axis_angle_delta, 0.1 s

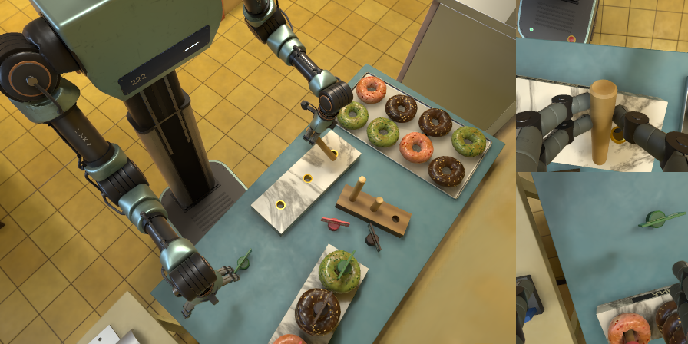R 499 -228 228, 0 0 -100, 0 100 0, 126, tips 0 -75 146, 12 74 147, -12 74 147. L 303 336 136, -16 -3 -99, -19 98 0, 15, tips 0 17 144, 12 -16 146, -12 -15 146. Base. Camera 694 -202 1190, -35 26 -90, 65 76 -3

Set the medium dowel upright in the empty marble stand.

right position: 0.0 0.0 0.0
left position: 0.3 0.7 0.3; rotation: -0.09 0.44 0.89 10.0; gripper: 0.1; thumb: 0.0 -2.1 -1.0; index: 0.0 1.8 -0.7; middle: 0.0 1.8 -0.7
base: 0.0 0.0 0.0
